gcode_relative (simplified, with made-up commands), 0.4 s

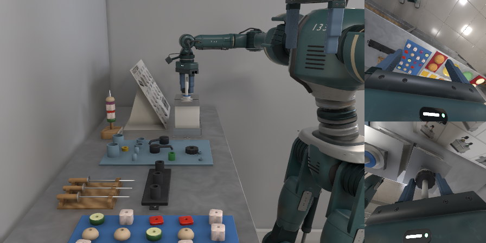R 306 -593 1038, 0 0 -100, 33 -94 0, 52. L 351 348 1294, 0 0 -100, 0 100 0, 110. Base. Camera 763 942 1341, -26 -93 -27, -96 27 0

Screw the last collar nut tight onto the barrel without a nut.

T1 G91 G1 X-0.1 Y0.0 Z8.0 A0.0 B0.0 C0.0 S61.1
